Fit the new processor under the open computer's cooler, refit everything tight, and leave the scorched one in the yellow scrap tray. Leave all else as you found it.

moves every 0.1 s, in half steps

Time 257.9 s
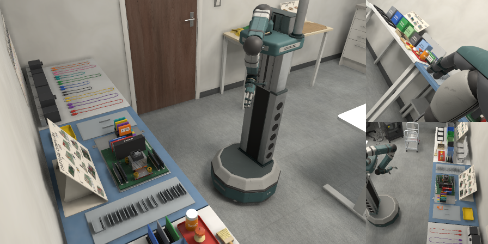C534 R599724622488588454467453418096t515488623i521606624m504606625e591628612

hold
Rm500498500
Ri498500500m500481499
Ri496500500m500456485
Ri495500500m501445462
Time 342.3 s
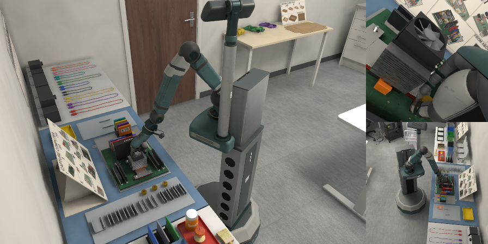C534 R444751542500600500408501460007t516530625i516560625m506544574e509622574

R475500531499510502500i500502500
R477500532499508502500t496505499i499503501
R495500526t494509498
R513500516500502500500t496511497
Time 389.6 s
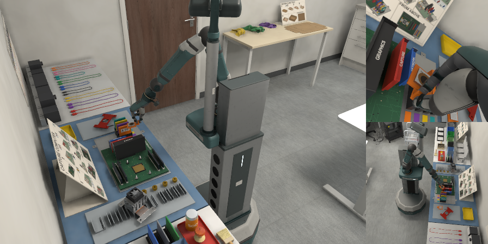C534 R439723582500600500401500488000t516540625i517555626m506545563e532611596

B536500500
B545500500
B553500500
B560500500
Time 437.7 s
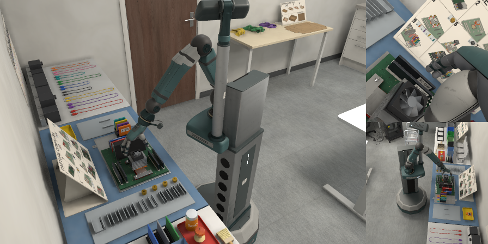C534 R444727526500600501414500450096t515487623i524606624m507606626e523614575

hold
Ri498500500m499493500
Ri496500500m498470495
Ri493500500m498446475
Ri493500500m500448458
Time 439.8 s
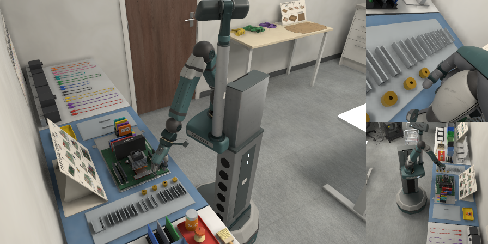C534 R476743501499600500434500425025t515519624i516574625m506543574e525618561

R529546479t501519496i502480495m500500497
R512530492500498500500t500504499i500496499m500500499
R504512495t500495501i499507501m500500501
R503500499500500500500m500500502
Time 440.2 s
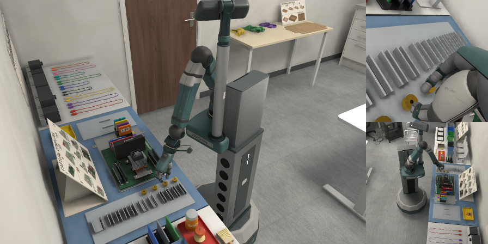C534 R479750498500600500436500423009t516529622i516563623m506543573e523621556

hold
R500500500
hold
R500510500
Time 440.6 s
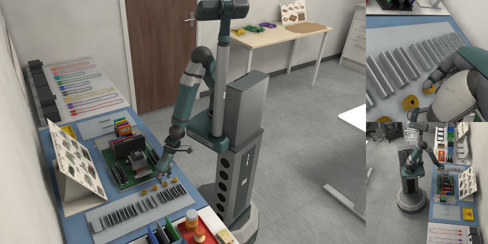C534 R479750498500600500436500423022t515521624i515572625m506543574e523621556

R502526501
R502536501
R502536501
R500524500
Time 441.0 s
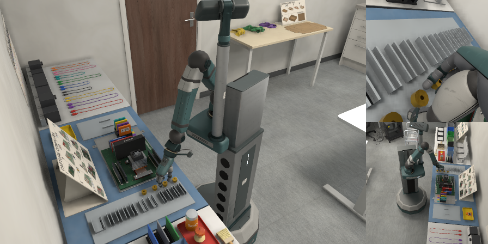C534 R480757498500600500436500423022t515521624i515572625m506543574e520624553

hold
hold
hold
Rt500506500i500496500
hold
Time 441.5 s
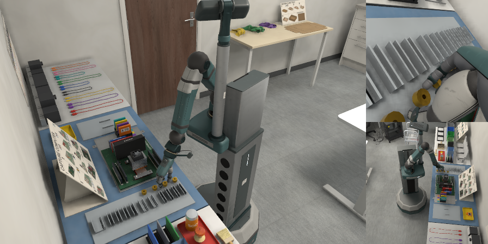C534 R480757498500600500436500423019t515523624i515571625m506543574e519625552

Ri500496500
Rt500504500i500496500
Rt500504500i500496500
Rt500504500i500496500
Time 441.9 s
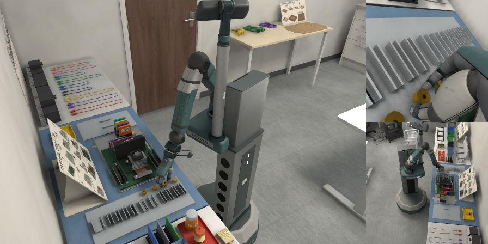C534 R480757498500600500436500423011t516528624i515566625m506543574e519625552

Rt500504500i500496500
Rt500499500i500496500
Rt500502499i500498499
Rt500506498i501495498m500500497
Rt500508498
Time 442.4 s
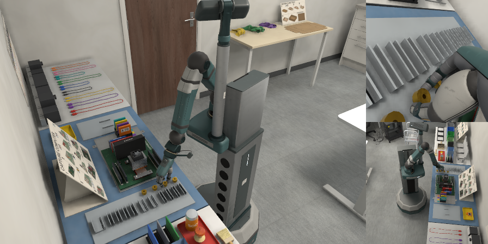C534 R480757498500600500436500423010t515529624i515564625m506543574e519625552

Rm500500497
Ri500495499m500500497
Rm500500497
Rt501505499m500500497
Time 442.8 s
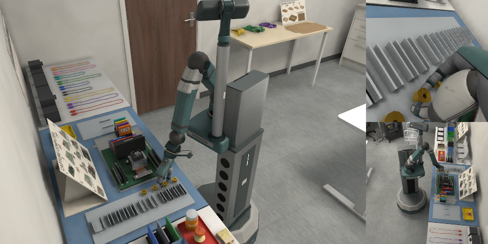C534 R480757498500600500436500423009t515530624i515565625m506544569e519625552

R500492500
R500480500m500500497
R495462507500502500500
R484446515500506500500
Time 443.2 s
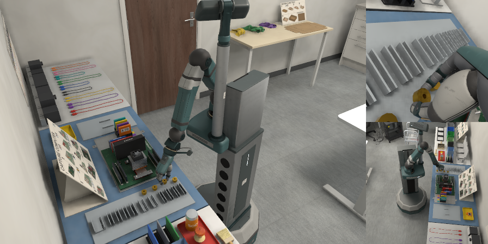C534 R479752499500600500436500423009t516530624i515564625m507544566e521623554

R464446533500512500500m500501498
R444460554500518500500
R430474566502522501500
R425480570502524501500
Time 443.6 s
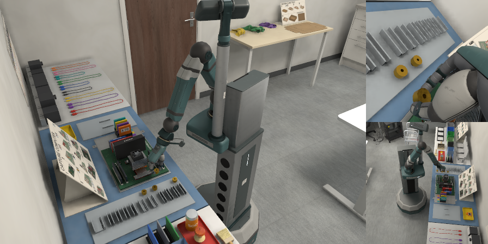C534 R469745507500600500428500431010t516530624i515564625m507545564e522618563

R434492561500520500500
R454514543500514500500
R474524522
R488516510502502501500
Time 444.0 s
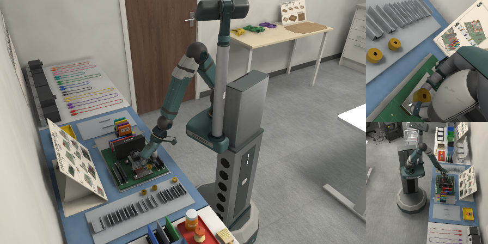C534 R460747516500600500421500439010t516530624i515564625m507545564e518619565

hold
hold
hold
hold
R502504501
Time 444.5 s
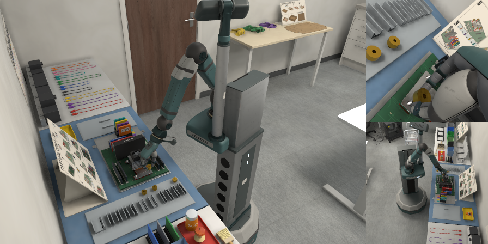C534 R459747516500600500421500439010t516530624i515564625m507545564e517620565

R504508501
R504512501
R502510501
R500508500
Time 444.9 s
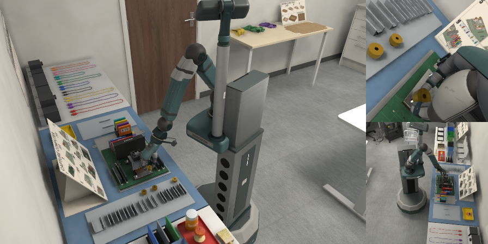C534 R460749517500600500421500439010t516530624i515564625m507545564e516620564

R500508500
R500508500
R500506500
hold
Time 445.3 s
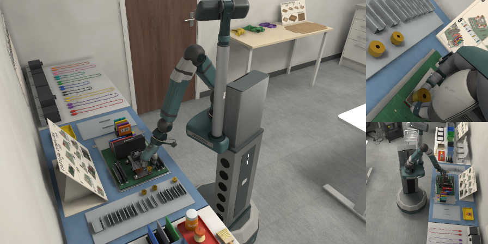C534 R460751517500600500421500439009t516530624i515564625m507545564e515621564

hold
R502500501
hold
Rt500504499i501496499
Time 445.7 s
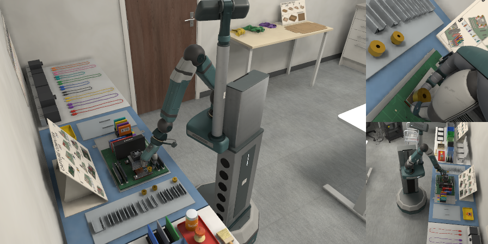C534 R460751517500600500421500439009t516530624i515565625m507545564e515621563

R500500500t500501500i500498500
Rt500499500i500501500
Rt500497500i500503500
Rt500497500
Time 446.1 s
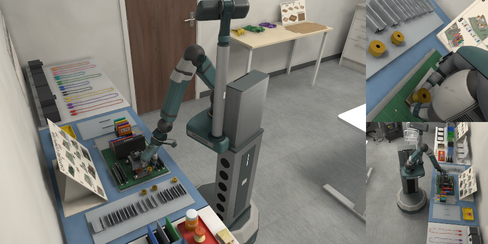C534 R460751517500600500421500439012t515529624i515567625m507545564e515621563

Ri500501500
R503498499t500498500m500499504
R509498486500496500500t500498500m500500506
R515496476500494500500m500501505
R512498479i500501500m500501504
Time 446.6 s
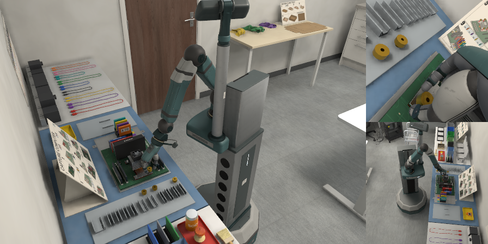C534 R461750514500600500422500437015t515526624i515568625m507544569e515621563

hold
R503500499500500500500m500500502
Rm500500502
hold
hold
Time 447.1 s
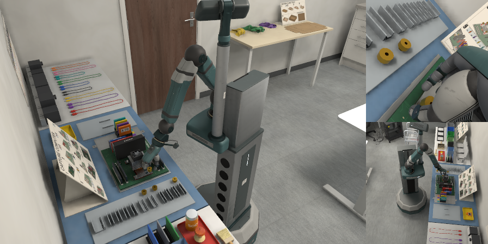C534 R462750513500600500423500437016t515526624i515569625m507545573e516621562

Rt500504500i500495500m500499502
hold
Rt500504500i500495500
Rt500499500i500499500
Rt500509498i501490497m500500499
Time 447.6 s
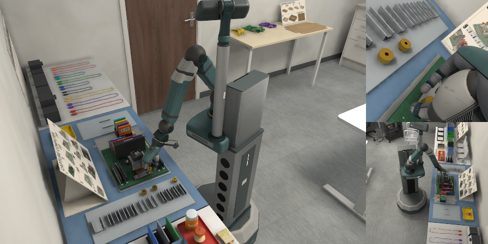C534 R462750513500600500423500437010t515529624i515564625m507544574e516621562

Rt500502500i500498500m499500500
Rt501509498i502491498m500500499
Rt500497501i500504501m500500501
Rt499498501i499503501
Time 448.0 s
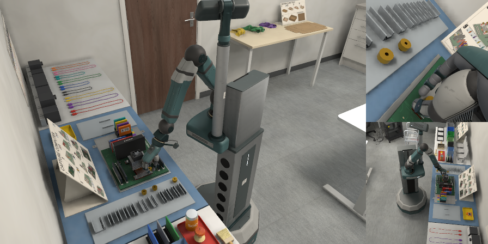C534 R462750513500600500423500437000t516535623i517557624m506544574e516621562

R503498503t499496501
R502498511
R495500524500504500500
R488502532500508500500
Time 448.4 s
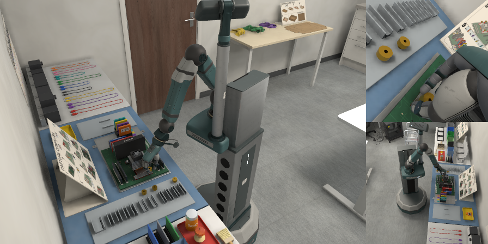C534 R462750515500600500422500437007t515531624i515563626m507544575e516621563

R485502535500510500500
R482502530500508500500
R478502509i501492498
R483500487500500500500i501491498
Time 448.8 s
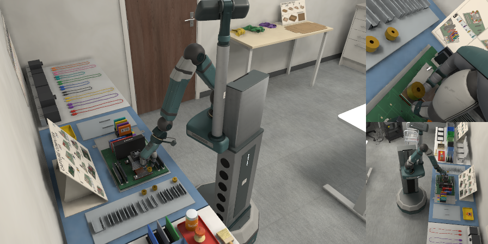C534 R458750519500600500419500441008t515531624i515565626m507544575e514621565

R495500473500496500500
R508500467500492500500t501501500i500499500
R516500463500490500500t504504500i500502501
R519500473500492500500t507508500
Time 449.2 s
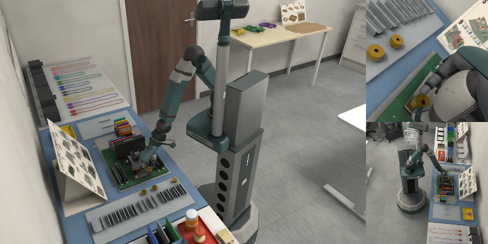C534 R459750514500600500422500438014t511523625i516560625m507544575e514622562

R522500493t507512499
R518500515500500500500t504511498
R505500527500504500500t501503499
R490500533500508500500t499498500
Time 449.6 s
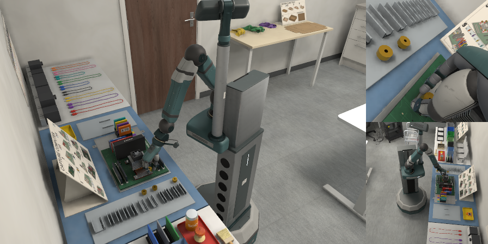C534 R462750515500600500422500437004t517535624i516563626m507544575e516621563

R485502535500510500500t498497500i499499499
R482502530500508500500t498498500
R479500509i500492498
R483500487i501492498
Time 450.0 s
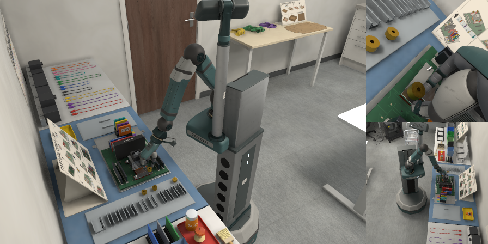C534 R458750519500600500419500441007t515532624i515565626m507544575e514621565

R495500473500496500500i501494498
R508500467500492500500i500499500
R514500463500490500500i500502501
R519500473t506510499i500499500m500500499
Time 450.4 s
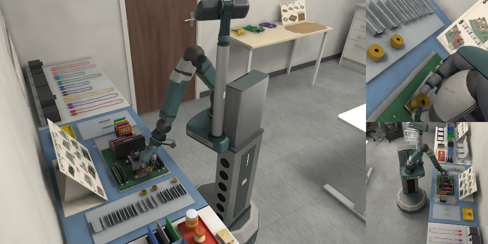C534 R459750514500600500422500438014t511523625i516561625m507544575e514622562

R522500493t505509499i500501500
R518500515t503508499
R505500527500504500500t501502500
R490500533500508500500t500499500
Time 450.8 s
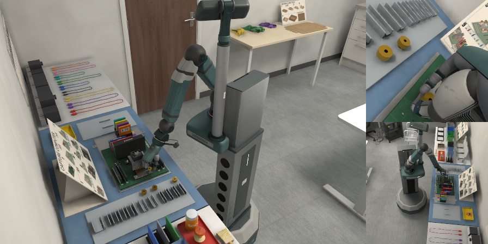C534 R462750515500600500422500438006t516533624i516563625m507544574e516621563

R485502535500508500500t499499500
R482502530500508500500
R479500509i500492499
R483500487501500498500i500491499
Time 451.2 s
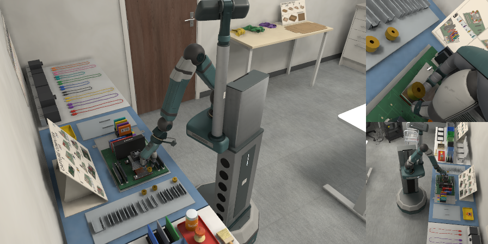C534 R458750519500600499419499442008t515532624i515565626m507544574e514621565

R495500473502494501500
R508500467500492500500i500499500
R514500463500492500500t504504500i500502500
R519502473500494500500t507508499
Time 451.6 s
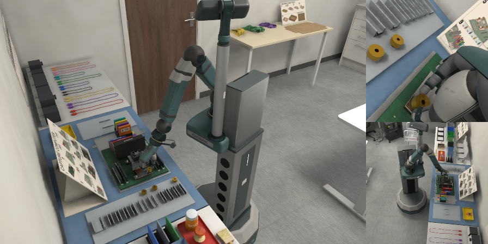C534 R459750515500600500421500439013t509524625i516560625m507544574e514622562

R522500493499496502500t507511498
R518498515499500502500t504510498
R504500529500504500500t501503499
R490500533500508500500t499499500
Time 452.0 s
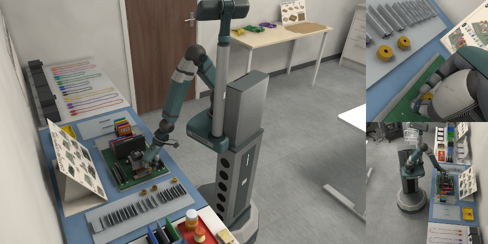C534 R462750515500600500422499437004t517534624i516563626m507544574e516621563

R485502535501510498500t498497501
R482502530501508498500
R479502509i500492498
R483500487500500500500i500491498
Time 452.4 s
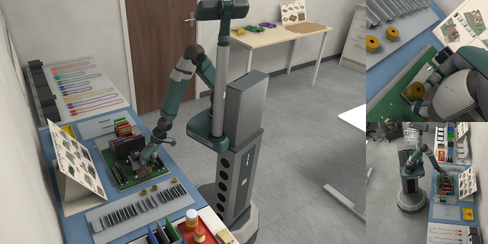C534 R458751519500600500419500441008t516531625i515565626m507544574e514621565

R495500473500496500500i500494499
R508500467500492500500i500499500
R514502463500490500500t503505499i500502500
R519500473499492502500t506508499
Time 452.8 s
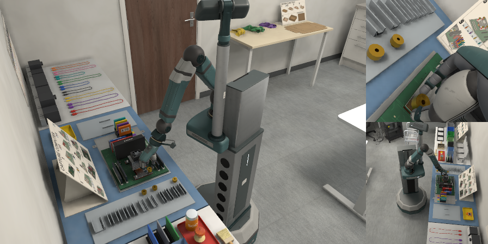C534 R459751515501600500421501438013t510524625i516560625m507544574e514622562

R522498493t506511498
R518498515t504511498i500501501
R505500527500506500500t501504499
R490500533500508500500t499499500
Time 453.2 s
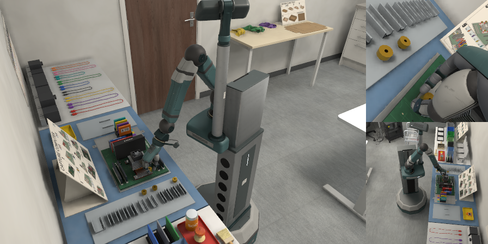C534 R462750515499600500422499437004t517535624i516563626m507544574e516621563

R485502535501510498500t498497501
R482502530501508498500i499495499
R479502509i500492498
R483502487500500500500i500491498
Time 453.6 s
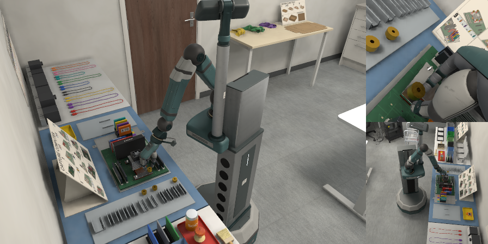C534 R458751519500600500419500441008t515532625i515565626m507544574e514621565

R495500473500494500500
R508500467500492500500i500499500
R514500463500490500500i500502500
R519500473t507508498
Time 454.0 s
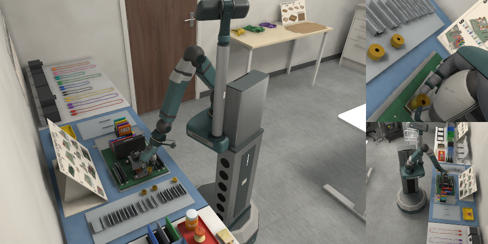C534 R459751514500600500422501438014t511523626i516560625m507544574e514622562

R522500493t506511498
R518500515t504510497
R504500529500504500500t500503500
R490500533500508500500t499499500
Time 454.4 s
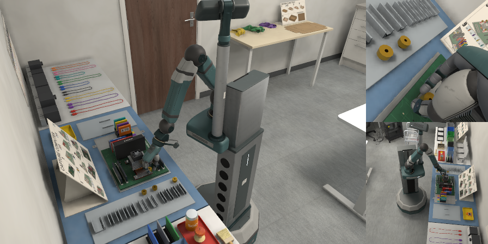C534 R462751515500600500422500438004t517534623i516563625m507544574e516621563

R485502535500508500500t498497501
R487502534500508500500
Ri500492499
Ri500491498
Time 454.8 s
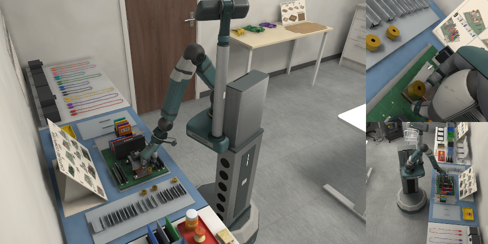C534 R459751520500600499419499442009t515532624i515568626m507544574e515621565

Ri501491498
Ri501490498
hold
Ri501491498
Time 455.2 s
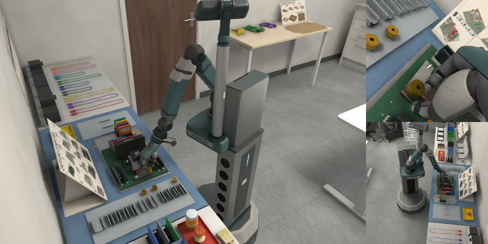C534 R459751520500600499419499442008t515531624i515564626m507544574e515621565

R494500493i501491498
R485500484i501491498
R491500473500496500500i501492498
R506498468500492500500i500496499
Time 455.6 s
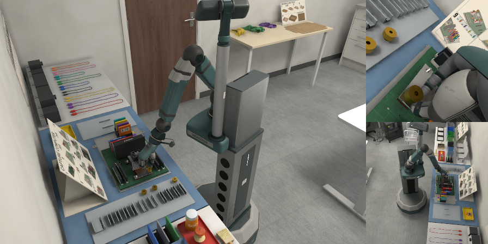C534 R457751518500600500419500441006t513529625i516558625m507544574e513622564

R515500465500490500500i500498500
R518500464500492500500t506506500i500499500
R520500480500494500500t509510499i500500499
R521498501t507512498i499503500
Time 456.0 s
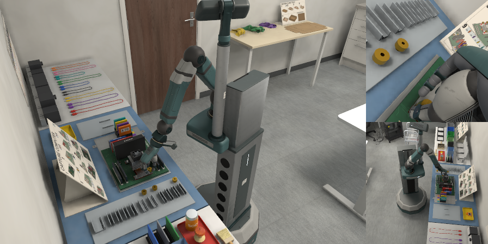C534 R460751512500600500423500437008t515527625i516556624m507544574e515622562

R513500522500502500500t503509498i499505501
R499500532498508499500t499501500i499505501
R487500534500510500500t498498501
R484502537501508498500t498497501
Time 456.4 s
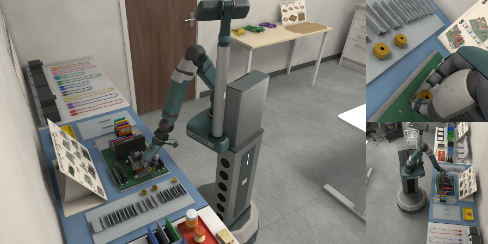C534 R461751517500600499421499439007t517533624i515568626m507544574e515621564

R481502523501506498500t498498500i500494499
R479502499t499499500i501492499
R487500478500498500500i501492499
R500500470500494500500i500497499
